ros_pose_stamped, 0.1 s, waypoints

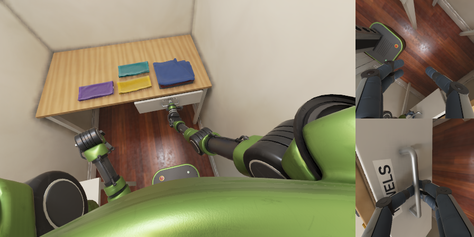R 676 -74 728, 74 0 -67, -67 0 -74, 0, tips 0 -3 141, 12 4 145, -12 4 145. L 354 335 931, -8 -1 -100, 81 58 -7, 44, tips 0 31 145, 12 -30 146, -12 -30 147. Base. Head -12 64. Camera 97 -12 1652, 43 -9 -90, -21 -98 0
right_pose: {position: {x: 0.6755, y: -0.0744, z: 0.7281}, orientation: {x: -0.647, y: 0.644, z: -0.288, w: 0.288}}
right_gripper: {position: 0.0000}
right_thumb: {thumb_x: 0.0000, thumb_y: -0.0026, thumb_z: 0.1413}
right_index: {index_x: 0.0115, index_y: 0.0043, index_z: 0.1447}
right_middle: {middle_x: -0.0115, middle_y: 0.0039, middle_z: 0.1450}
left_pose: {position: {x: 0.3544, y: 0.3345, z: 0.9315}, orientation: {x: -0.459, y: -0.887, z: 0.021, w: 0.032}}
left_gripper: {position: 0.0442}
left_thumb: {thumb_x: 0.0000, thumb_y: 0.0311, thumb_z: 0.1454}
left_index: {index_x: 0.0115, index_y: -0.0301, index_z: 0.1464}
left_middle: {middle_x: -0.0115, middle_y: -0.0302, middle_z: 0.1466}
base: {forward: 0.0000, left: 0.0000, turn_left: 0.000}
head: {pan: -0.211, tilt: 1.116}

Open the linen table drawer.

right_pose: {position: {x: 0.6417, y: -0.0737, z: 0.7290}, orientation: {x: -0.648, y: 0.647, z: -0.282, w: 0.285}}
right_thumb: {thumb_x: 0.0000, thumb_y: 0.0164, thumb_z: 0.1284}
right_index: {index_x: 0.0115, index_y: -0.0139, index_z: 0.1339}
right_middle: {middle_x: -0.0115, middle_y: -0.0143, middle_z: 0.1343}
left_pose: {position: {x: 0.3533, y: 0.3349, z: 0.9316}, orientation: {x: -0.459, y: -0.887, z: 0.023, w: 0.036}}
left_gripper: {position: 0.0449}
left_thumb: {thumb_x: 0.0000, thumb_y: 0.0315, thumb_z: 0.1455}
left_index: {index_x: 0.0115, index_y: -0.0302, index_z: 0.1465}
left_middle: {middle_x: -0.0115, middle_y: -0.0303, middle_z: 0.1465}
base: {forward: -0.0005, left: -0.0001, turn_left: 0.000}
head: {pan: -0.202, tilt: 1.117}
